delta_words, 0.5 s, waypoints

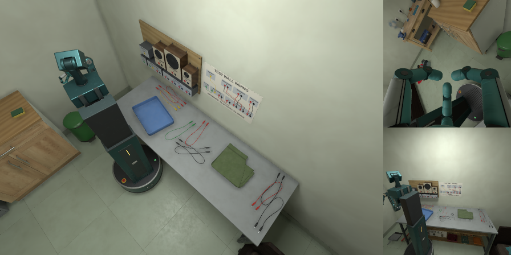R -961 1147 1077, -61 62 -49, 37 77 52, 20, tips 0 -19 136, 16 9 136, -16 9 136. Base. Camera 1620, 0 86 52, 100 0 0

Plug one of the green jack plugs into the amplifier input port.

R right 1 up 1 away 1t500500500i500500500m500500500 B507499386
